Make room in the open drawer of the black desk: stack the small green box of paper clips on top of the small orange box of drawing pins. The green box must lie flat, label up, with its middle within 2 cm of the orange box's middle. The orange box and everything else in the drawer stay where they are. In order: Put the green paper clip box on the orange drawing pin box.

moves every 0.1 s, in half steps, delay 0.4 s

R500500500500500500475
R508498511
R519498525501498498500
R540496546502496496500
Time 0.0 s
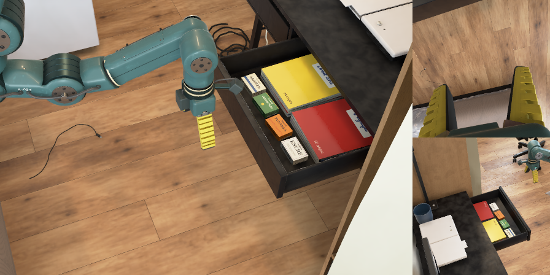C552 R499758461500600500536500407092e428724465

R558494570502496496500
R570488585503496495500
R571488587503496495500
R570490585503496495500
R574492586503498495500
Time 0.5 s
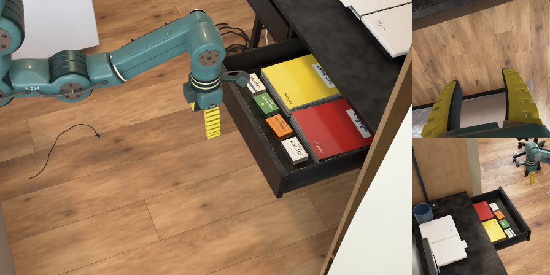C552 R505758468501600501538500407068e432723467

R573490588503498495500
R573490588503496495500
R574490586503496495500
R574492586503496493500
R568490581503496493500
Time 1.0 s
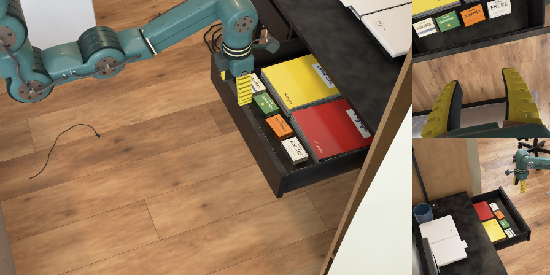C552 R524756492504600502540500408068e448715478

R558492572
R550492557503498495500
R537494542503496493500
R522498524
R511500510
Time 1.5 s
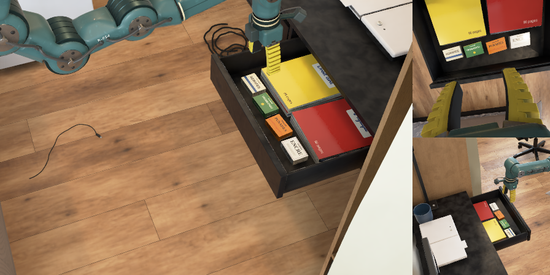C552 R542753514507600504544500410068e464700491

R505500503
R502502501501500498500
hold
hold
R500502500
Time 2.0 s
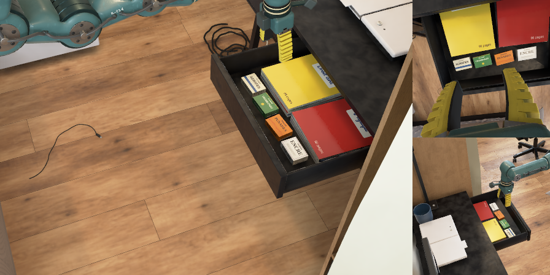C552 R549752522510599505545500411068e471689498

R500510500e498538499
R500522500e496548498
R498536499e498544499
R502540501e500542500
R500552500e500552500
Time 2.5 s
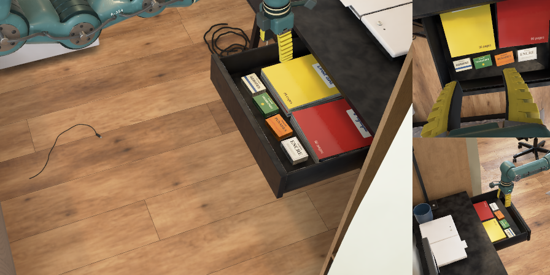C552 R549752522511599506545500411068e471690498

R498560499e500554500
R500558500e500552500
R500552500e500548500
R502542501e500544500
R500544500e500544500
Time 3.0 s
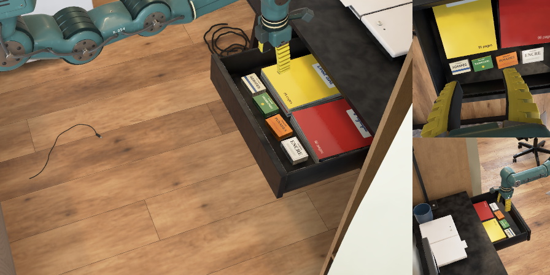C552 R549764522511599506545500411068e471703497

R500538500e500540500
R500538500e500538500
R502538501e500538500
R500540500e500540500
R500538500e498540499
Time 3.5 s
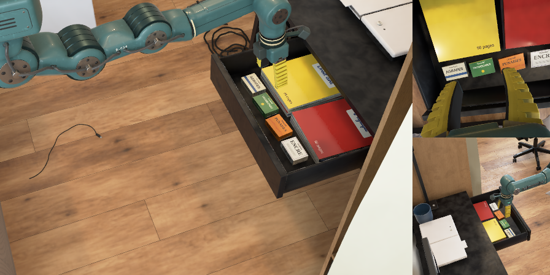C552 R549777522510599506545500411068e471716497

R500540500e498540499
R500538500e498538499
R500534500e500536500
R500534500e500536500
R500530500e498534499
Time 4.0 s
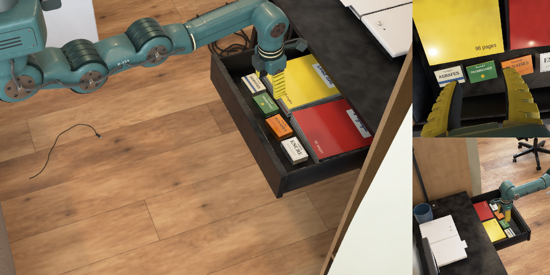C552 R549787522511599506545500411068e471726498

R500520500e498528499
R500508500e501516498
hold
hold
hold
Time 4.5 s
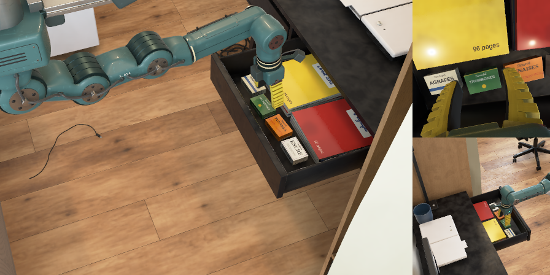C552 R549796522511599506545500411068e471736497

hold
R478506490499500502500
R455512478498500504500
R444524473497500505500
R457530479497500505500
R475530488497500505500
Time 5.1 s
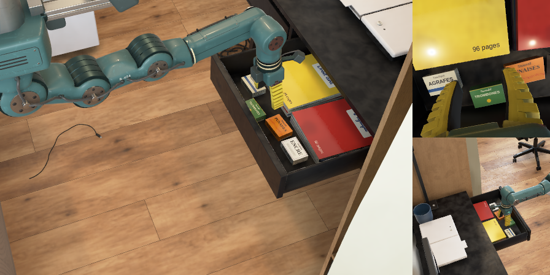C552 R549796522511599506545500411068e471738497

R487526494
R496518498
R500510500
R502506501
R500504500500500500489
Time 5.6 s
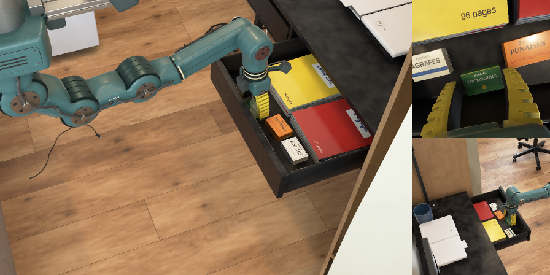C552 R539802517507600504545500411068e463752493

hold
hold
hold
hold
R500494500
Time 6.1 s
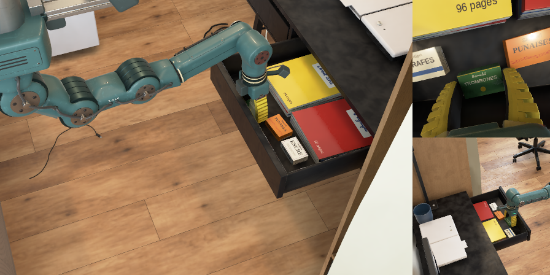C552 R538805517507600504545500411067e463753493

R500484500500500500493
R502470501
R502460501
R500466500
R498482499
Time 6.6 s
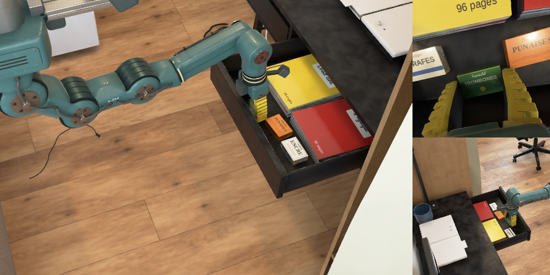C552 R538804517506600503545500411065e463753493

hold
hold
R503500499
R513500491
R526498477
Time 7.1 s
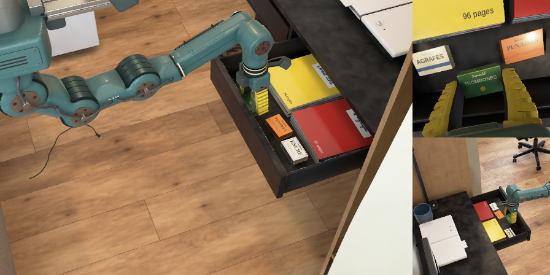C552 R538797517507600504545500411065e463751494

R542494463501500498500
R550496451
R555500449501498498500
R554502453502498496500
R541506464
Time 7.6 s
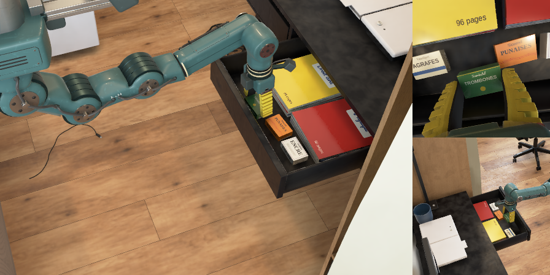C552 R542797514506600504545500411065e465748493

R524512478
R511514492e504502497
R503512499
hold
hold
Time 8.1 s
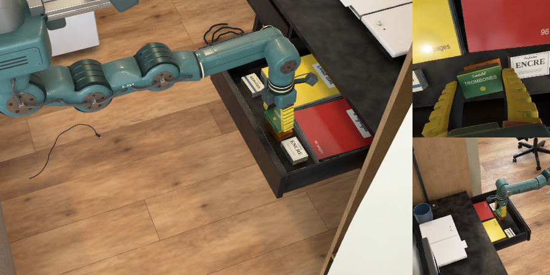C552 R554798502507600505546501411065e475736488

hold
hold
R500500500500500500515
hold
hold
hold
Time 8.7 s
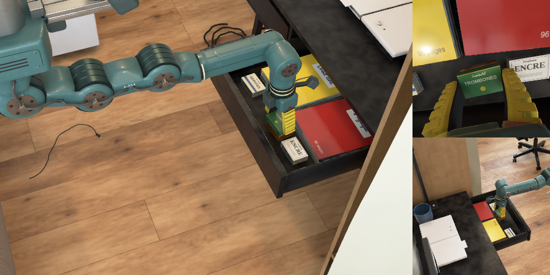C552 R555799502508600505546500411065e476737488

hold
R500488500
R500472500500500500515
R500458500
R498448499
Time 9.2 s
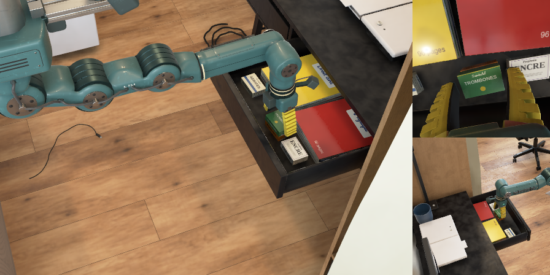C552 R555799502508600505546500411077e476737488

R496434498
R495420497
R489416495
R486420493
R481438493
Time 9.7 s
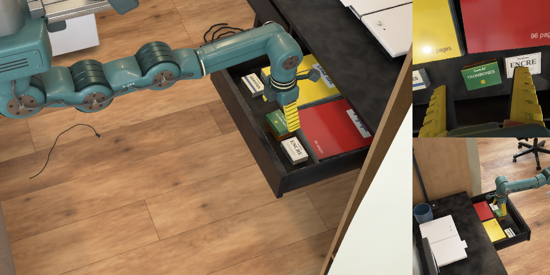C552 R555791502508600505546500411092e476735488

R481458493
R487480496
hold
R500500500
R500500500
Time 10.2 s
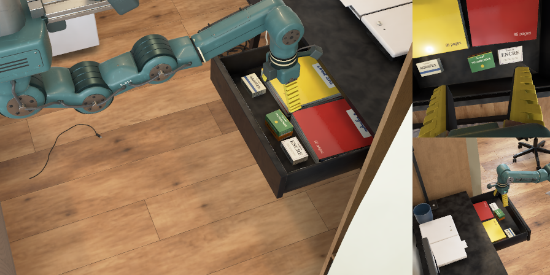C552 R552771500509599505546500411092e474729487

hold
hold
hold
hold
hold
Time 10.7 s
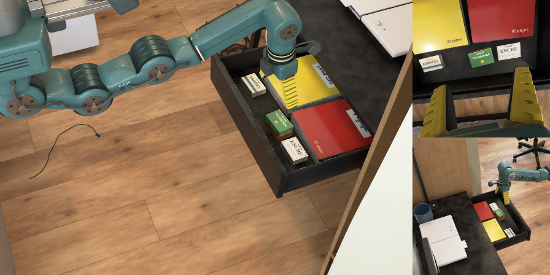C552 R550768500508600505546500411092e474730487

hold
hold
hold
hold
hold
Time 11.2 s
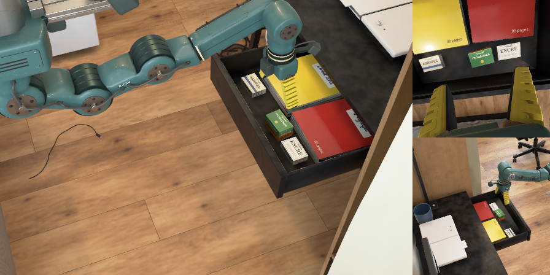C552 R550768500508600505546500411092e474729487

hold
hold
hold
hold
hold
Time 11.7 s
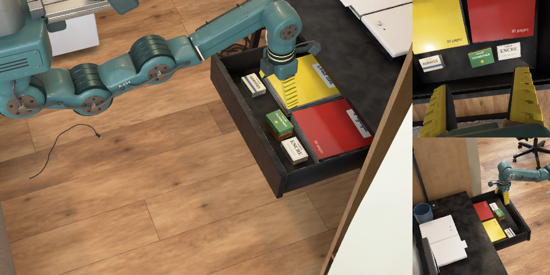C552 R550768500508600505546500411092e474729487

done
